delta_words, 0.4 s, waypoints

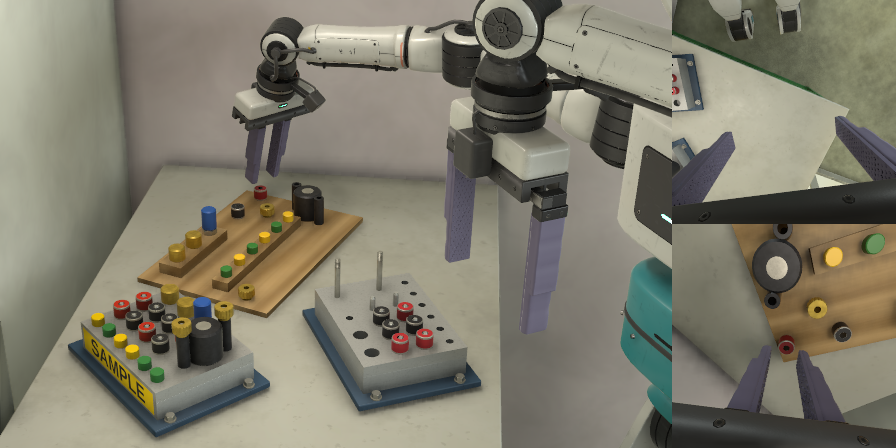R -118 833 1738, -16 97 19, -77 0 -63, 33. L 155 550 909, 0 100 0, 40 0 -91, 128. Base. Camera 894, 0 47 88, 100 -1 0

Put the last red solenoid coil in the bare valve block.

R left 2 down 34 near 2 tipaway 1 ccw 1 L right 0 B500500500
